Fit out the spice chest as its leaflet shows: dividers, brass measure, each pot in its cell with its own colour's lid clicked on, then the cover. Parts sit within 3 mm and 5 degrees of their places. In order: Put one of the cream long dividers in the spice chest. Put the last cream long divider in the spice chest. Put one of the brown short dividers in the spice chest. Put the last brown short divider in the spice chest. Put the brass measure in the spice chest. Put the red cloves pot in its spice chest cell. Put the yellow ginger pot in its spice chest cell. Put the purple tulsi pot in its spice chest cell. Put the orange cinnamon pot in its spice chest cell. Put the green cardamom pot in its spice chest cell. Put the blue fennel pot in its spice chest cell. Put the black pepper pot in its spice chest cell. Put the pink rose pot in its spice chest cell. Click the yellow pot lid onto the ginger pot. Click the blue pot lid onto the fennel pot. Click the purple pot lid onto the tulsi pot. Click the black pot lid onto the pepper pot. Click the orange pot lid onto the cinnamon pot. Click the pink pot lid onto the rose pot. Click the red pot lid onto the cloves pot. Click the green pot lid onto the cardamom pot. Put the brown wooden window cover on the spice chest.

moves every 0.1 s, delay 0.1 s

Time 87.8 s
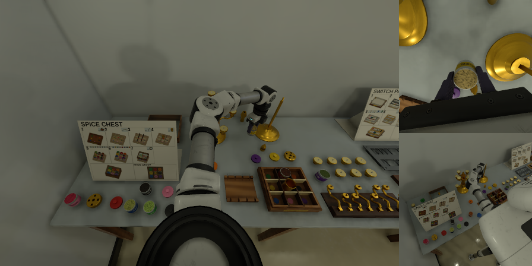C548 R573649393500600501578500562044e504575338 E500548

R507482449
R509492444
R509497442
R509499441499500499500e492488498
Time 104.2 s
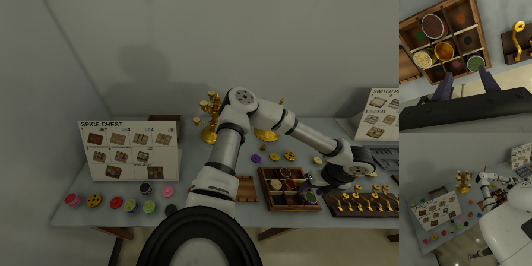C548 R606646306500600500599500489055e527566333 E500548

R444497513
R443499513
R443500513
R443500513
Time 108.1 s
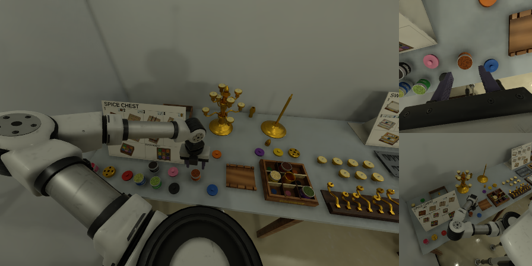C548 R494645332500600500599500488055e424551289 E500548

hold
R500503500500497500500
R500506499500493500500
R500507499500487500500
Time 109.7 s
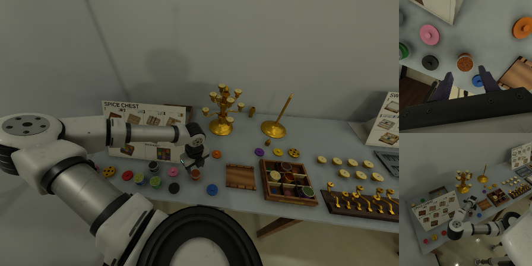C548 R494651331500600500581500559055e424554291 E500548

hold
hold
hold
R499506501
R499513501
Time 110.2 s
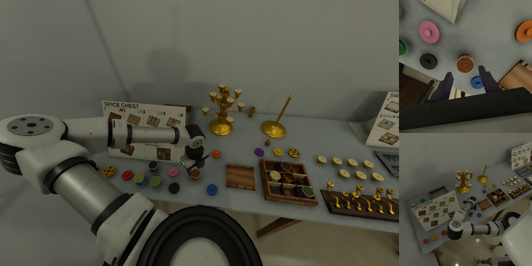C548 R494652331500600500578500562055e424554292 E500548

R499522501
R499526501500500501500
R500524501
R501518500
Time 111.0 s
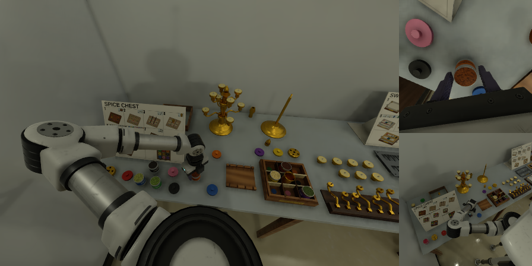C548 R494665332499600500578501562055e425563296 E500548

R500500500500500500460
R500500500500500500460
R500500500500500500460
R500500500500500500460
R500500500500500500490
R500500500500500500490
R500500500500500500490
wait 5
R500491500
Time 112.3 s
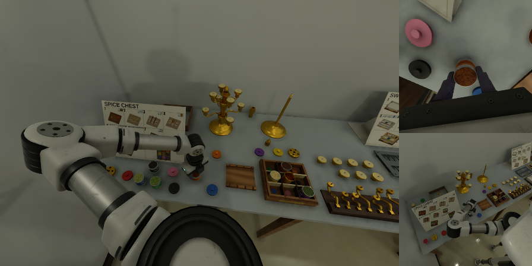C548 R494665332499600500578501562044e425563296 E500548

R500480500
R501465500
R504455501
R516452502
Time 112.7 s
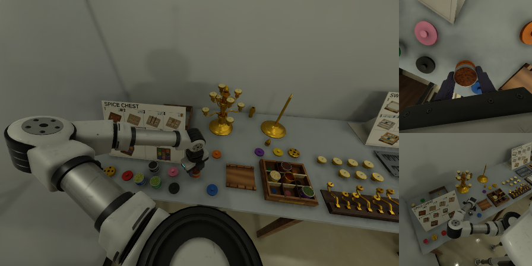C548 R494655332500600500578500562044e425557294 E500548

R530458502500500500500e507494509
R545471502e516507527
R553484503
R558493503
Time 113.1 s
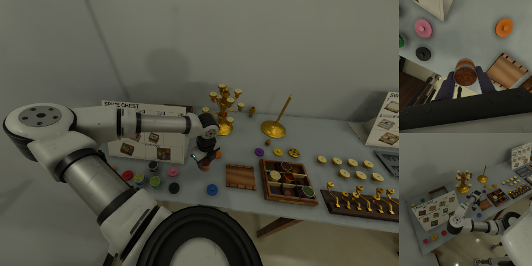C548 R507640333500600500578500562044e428552297 E500548

R558498503
R558500503
R558501503
R559501502
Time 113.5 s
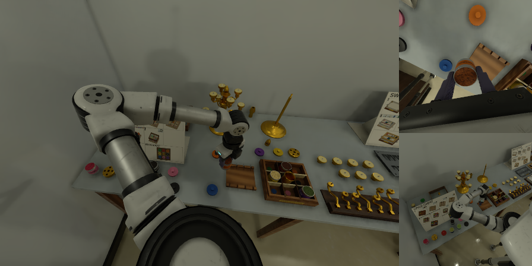C548 R531639334499600500578500562044e445554315 E500548

R558501502500500500500
R558500503
R558500503
R558500503
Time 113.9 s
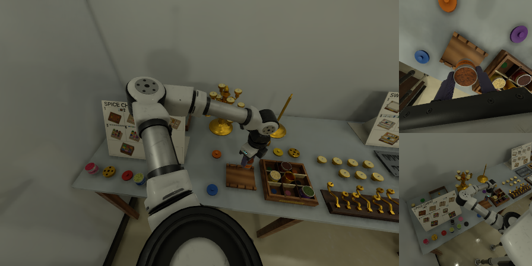C548 R554639335499600500578501562044e466556329 E500548

R558501503
R558501503
R558501503501500500500
R558500503
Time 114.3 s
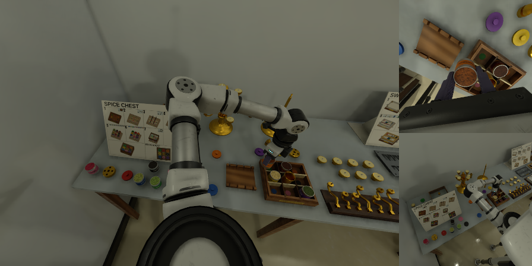C548 R578639337500600499578501562044e488560335 E500548

R558500503
R558500504
R558501504
R556504504
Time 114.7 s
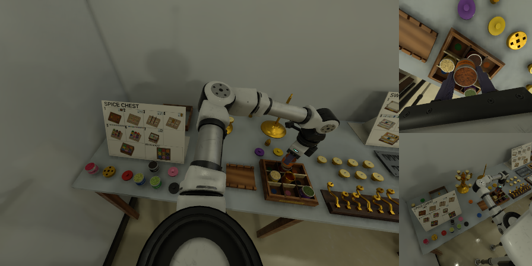C548 R601639338499600500578501562044e511563336 E500548

R551507503
R534512502501500500500
R517515501
R504512501
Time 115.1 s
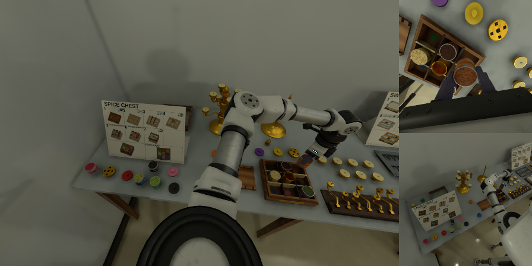C548 R619643339499600500578501562044e530568332 E500548

R501505501
hold
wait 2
R500507500
R501514499
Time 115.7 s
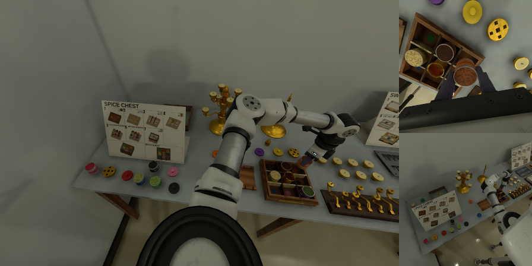C548 R620645339500600500578500562044e532570332 E500548

R501522498
R500525499
R499526500
R500523500500500499500
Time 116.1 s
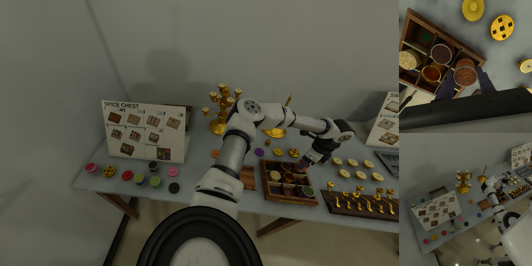C548 R620653339499600500578500562044e533574332 E500548

R500518500
R500512500
hold
hold
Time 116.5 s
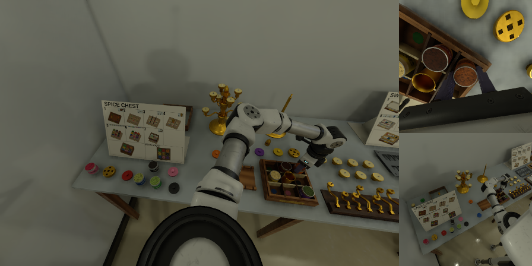C548 R620660339500600500578500562044e533579331 E500548

R500500500
hold
hold
R500500500500500500511
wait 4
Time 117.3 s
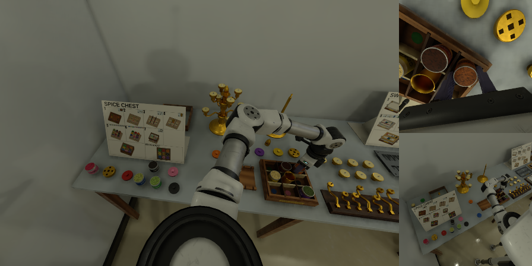C548 R620661339500600500578500562053e534579331 E500548

hold
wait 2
R500491500
R498481500
R489469499
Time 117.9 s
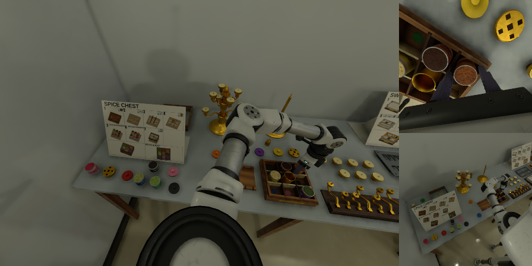C548 R620658339500600500578500562055e533578331 E500548

R477466498
R461474497
R449487496
R441497495
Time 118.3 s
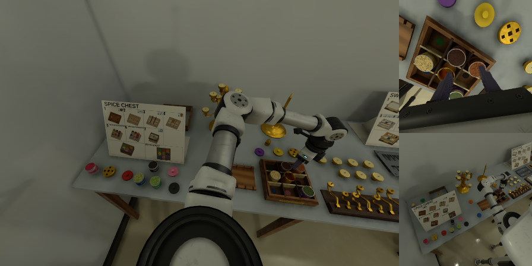C548 R609648338500600501578499562055e524570334 E500548

R440499494
R440500494499500500500
R441500494
R441500494
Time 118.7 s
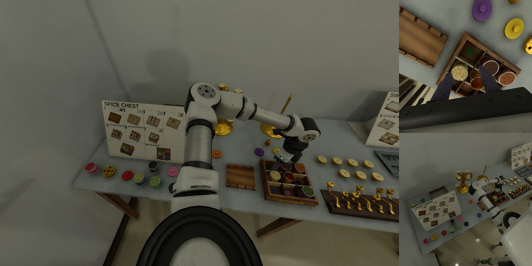C548 R585647335501600501578499562055e501565337 E500548

R441500494
R441500494
R441500494
R441500495
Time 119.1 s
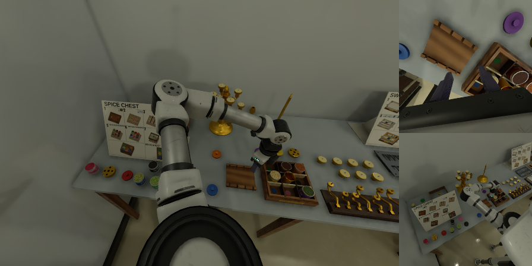C548 R561647333500600501578499562055e479561334 E500548

R441500494499500500500
R441499495
R442499495
R442500495
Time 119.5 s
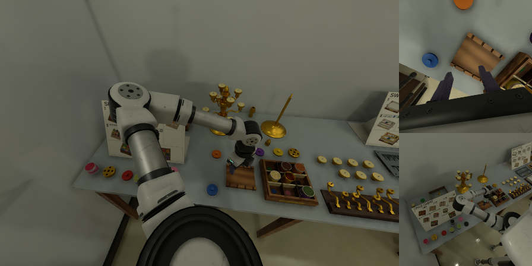C548 R537647331500600500578499562055e456557324 E500548

R441500494
R441500494
R441500495500500500500
R442500495
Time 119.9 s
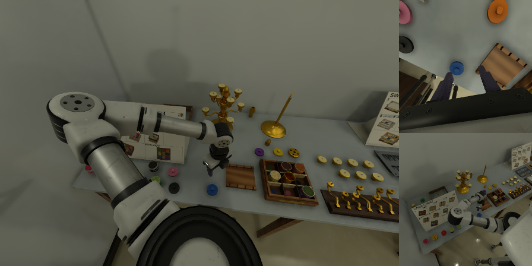C548 R514647328500600500578500562055e436554308 E500548

R442500495
R442500495e466503443
R441500495e468511440
R441500496e475509442
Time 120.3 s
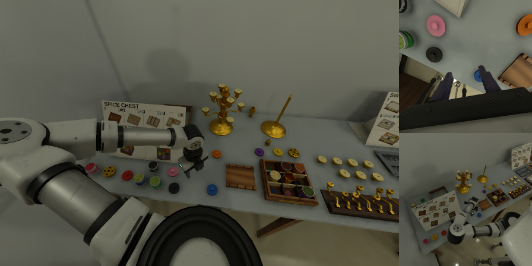C548 R490647326500600500579500562055e422552286 E500548

R441500496
R442500495
R442501495
R443503495
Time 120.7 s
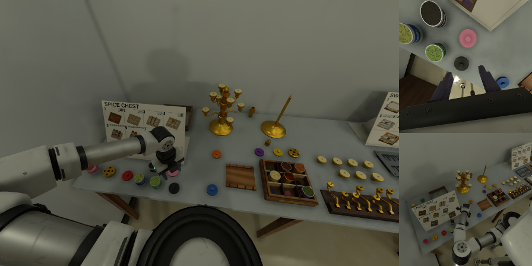C548 R466647324500600500579500562055e414553263 E500548

R448506496
R464512497
R482516498
R495512500
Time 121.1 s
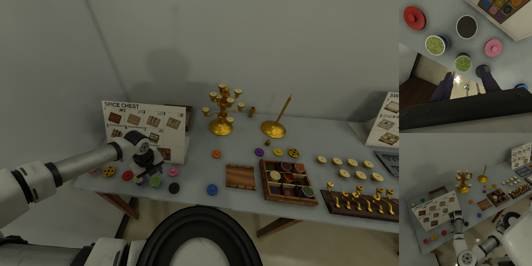C548 R448651322500600500578500562055e412554249 E500548

hold
hold
hold
R500506499
R499513499
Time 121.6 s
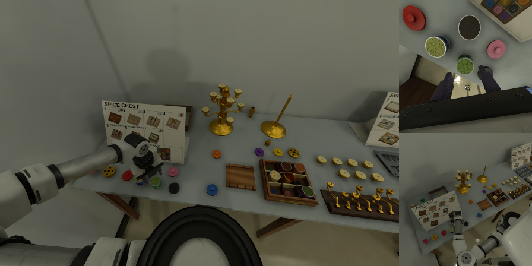C548 R448653322500600500578500562055e412555250 E500548

R499521500
R500525500
R501524500
R500518500
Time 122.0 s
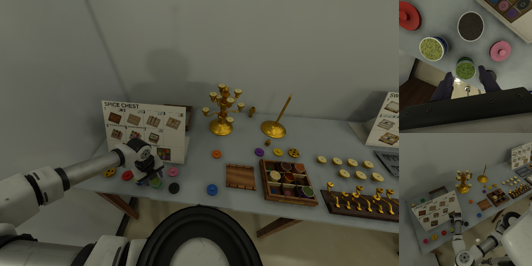C548 R447660322500600500578500562055e411560251 E500548

R500510500
hold
hold
hold
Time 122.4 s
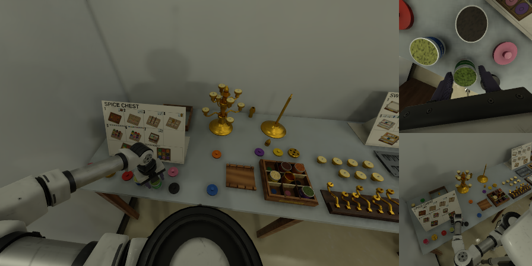C548 R448665322500600500578500562055e410563253 E500548

R500499499500500500460
R500500500500500500460
R500500500500500500460
R500500500500500500460
R500500500500500500490
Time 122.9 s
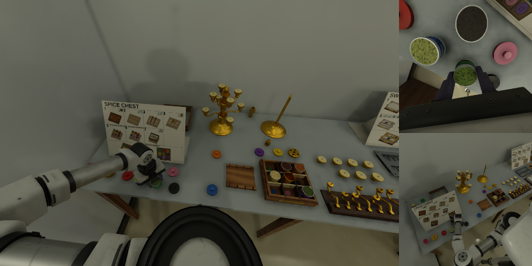C548 R448665322500600500578500562045e411563253 E500548

R500500500500500500490
R500500500500500500490
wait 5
R499491500
R499479500
R501463501
R505453501
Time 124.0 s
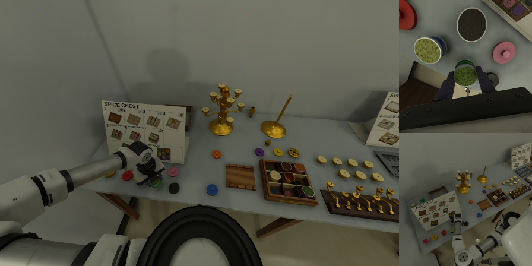C548 R447661322500600500578500562044e411560252 E500548

R519452503
R534459505e503490506
R548473507e499507521
R555485508e500509534
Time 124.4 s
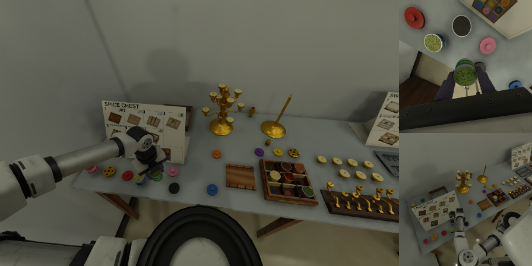C548 R455643323500600500578500562044e413550251 E500548

R559494509
R560498508
R560500508
R559500508
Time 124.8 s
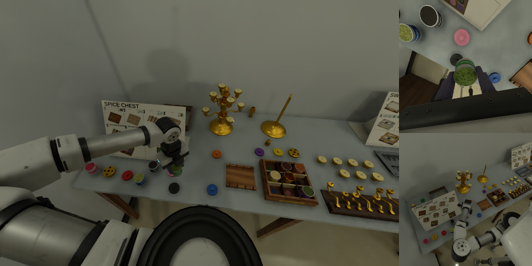C548 R477639326499600500578501562044e415552268 E500548

R559500508
R559500508
R560500508
R559500508
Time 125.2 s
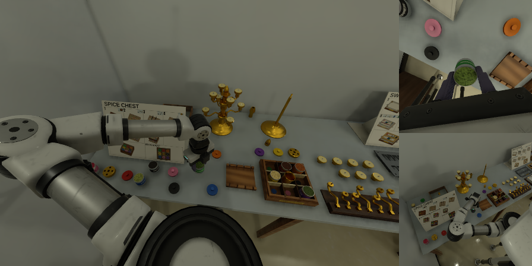C548 R501639330500600500578500562044e425553292 E500548

R559500508
R559500508
R559500509500500500500
R559500509
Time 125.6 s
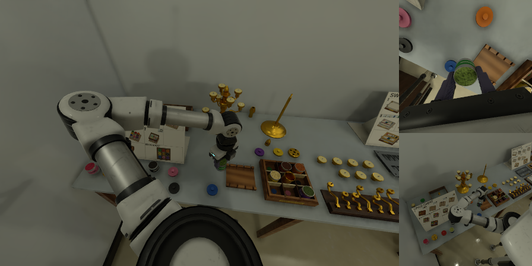C548 R525639333500600500578500562044e442555313 E500548

R559500509
R559500508
R559501508
R559501508501500500500
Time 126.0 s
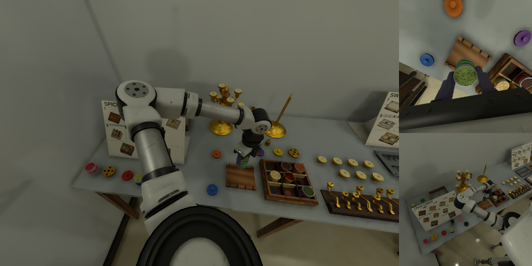C548 R549639337500600500578500562044e463558328 E500548

R559500509
R559500509
R557503509
R552506508
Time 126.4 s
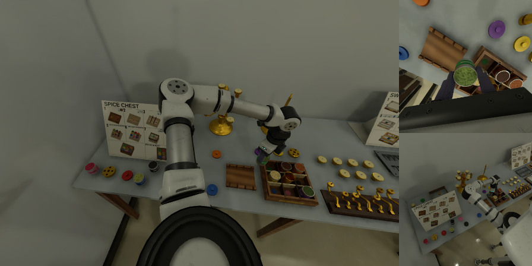C548 R573639340500600500578500562044e486561335 E500548

R536512505
R518516502
R505512501
R501505501
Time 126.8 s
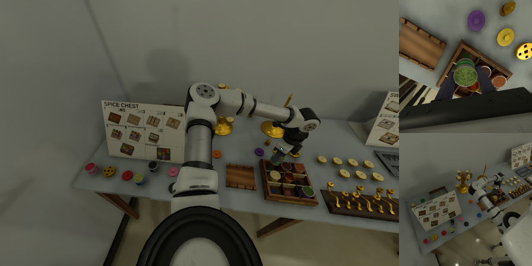C548 R589643342500600500578500562044e501565337 E500548

hold
hold
R499507500
R499515500
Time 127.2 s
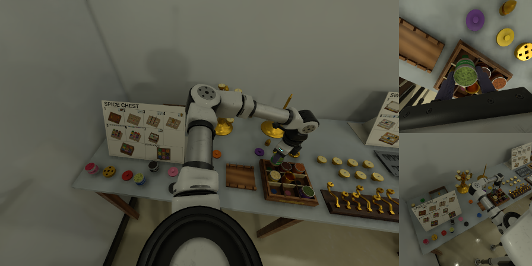C548 R589645343500600500578500562044e502566337 E500548

R499523500
R500525500
R500527500
R500524500
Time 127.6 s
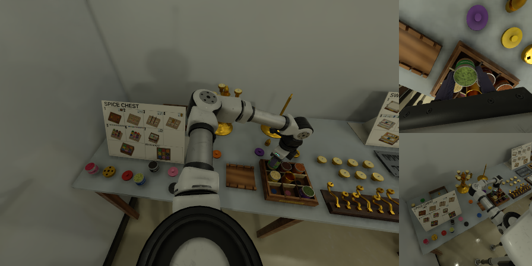C548 R589654343500600500578500562044e502570338 E500548

R500519500
R500512500
R500506500
hold
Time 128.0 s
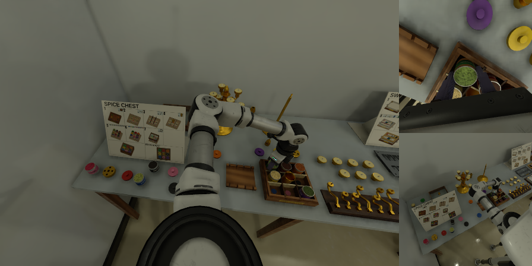C548 R589661343500600500578500562044e504575338 E500548

hold
R500501500500500500511
hold
hold
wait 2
